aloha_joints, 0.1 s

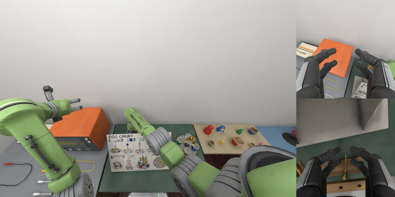R joints -26 27 38 14 37 -104 -15, 523 39 870, -16 1 -99, 29 96 -4, 24, tips 18 -20 147, 18 20 147, -18 21 146, -18 -21 146. L joints 21 -26 86 95 60 -134 134, 506 318 1302, 76 12 -64, 15 -99 0, 46, tips 18 31 146, 18 -32 146, -18 -31 147, -18 31 146. Torso joints 820. Base. Camera 115 -13 1672, 72 -11 -69, -16 -99 0
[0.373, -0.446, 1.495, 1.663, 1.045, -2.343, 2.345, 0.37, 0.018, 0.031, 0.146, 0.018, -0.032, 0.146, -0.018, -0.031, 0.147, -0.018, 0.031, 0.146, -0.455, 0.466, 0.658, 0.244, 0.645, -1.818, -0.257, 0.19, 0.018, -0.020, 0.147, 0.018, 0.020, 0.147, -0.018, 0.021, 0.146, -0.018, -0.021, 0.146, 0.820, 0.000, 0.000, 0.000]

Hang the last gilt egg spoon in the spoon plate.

[0.372, -0.445, 1.495, 1.664, 1.044, -2.344, 2.346, 0.37, 0.018, 0.031, 0.146, 0.018, -0.032, 0.146, -0.018, -0.031, 0.147, -0.018, 0.031, 0.146, -0.446, 0.560, 0.497, 0.242, 0.606, -1.722, -0.334, 0.13, 0.018, -0.015, 0.147, 0.018, 0.015, 0.147, -0.018, 0.017, 0.146, -0.018, -0.016, 0.146, 0.821, 0.000, 0.000, 0.000]
